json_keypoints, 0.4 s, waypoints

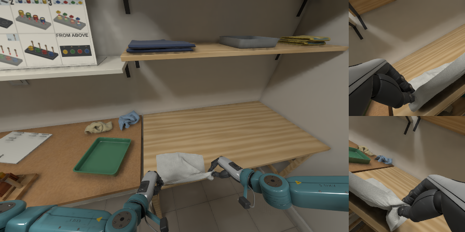R 360 -235 118, 25 36 -90, 95 10 31, 0, tips 17 43 125, 22 51 126, 7 46 124. L 359 -4 119, 25 -36 -90, -95 10 -30, 0, tips 12 -41 124, 21 -46 124, 4 -47 125. Base. Head -12 38. Camera 146 -18 633, 77 -16 -62, -21 -98 0
{"right": {"points": [329.9, -277.7, 225.9, 350.5, -235.6, 115.0, 369.4, -233.5, 121.1], "thumb": [17.4, 42.5, 124.5], "index": [22.3, 51.2, 126.0], "middle": [7.2, 45.8, 124.3]}, "left": {"points": [329.2, 39.0, 226.7, 349.2, -2.8, 115.5, 368.2, -4.8, 121.5], "thumb": [12.2, -40.8, 124.2], "index": [21.0, -45.6, 124.0], "middle": [4.0, -46.9, 124.8]}, "base": [0.0, 0.0, 0.000], "head": [-0.209, 0.664]}

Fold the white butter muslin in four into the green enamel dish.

{"right": {"points": [345.7, -277.7, 267.6, 361.6, -236.6, 155.5, 381.3, -234.2, 161.1], "thumb": [18.6, 72.2, 109.7], "index": [18.2, 28.5, 114.7], "middle": [5.4, 38.5, 119.7]}, "left": {"points": [343.8, 37.3, 268.5, 360.4, -3.1, 156.3, 379.5, -5.3, 161.7], "thumb": [18.9, -71.0, 109.5], "index": [18.5, -28.3, 115.2], "middle": [5.1, -36.8, 119.1]}, "head": [-0.212, 0.664]}
